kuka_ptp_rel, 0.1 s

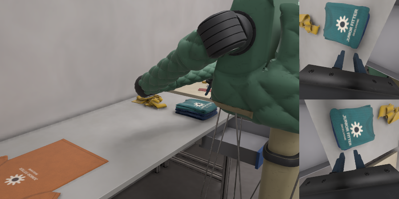R joints 27 105 -71 136 36 -31 -27, 428 -531 971, 44 8 -89, 90 1 44, 28. L joints 58 -11 -96 105 34 -105 22, 423 -378 971, 44 -6 -90, -90 -4 -43, 28. Torso joints 840. Base. Camera -353 1113 1473, 61 -73 -31, -77 -64 0

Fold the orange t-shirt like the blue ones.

R: PTP_REL {A1 -1.41, A2 -0.24, A3 4.53, A4 -0.80, A5 8.86, A6 -3.18, A7 -5.95}
L: PTP_REL {A1 -0.01, A2 0.86, A3 2.46, A4 0.01, A5 2.91, A6 0.50, A7 -1.72}
